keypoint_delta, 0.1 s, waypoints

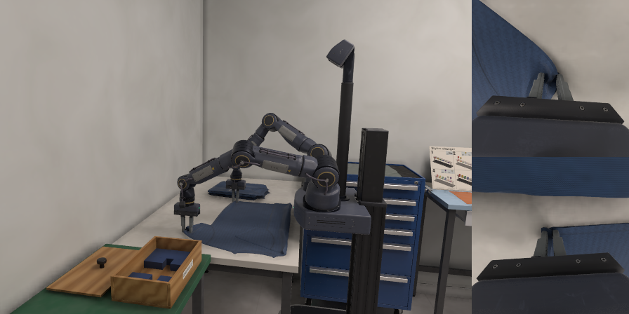R 9 599 2002, -1 100 0, 98 1 -19, 10. L -211 599 1524, 0 100 0, -98 0 19, 24. Base. Camera 614, 0 17 99, 100 -2 0

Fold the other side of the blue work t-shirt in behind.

R503503499504499499495499501 L503503499510500499491499502 B501499500
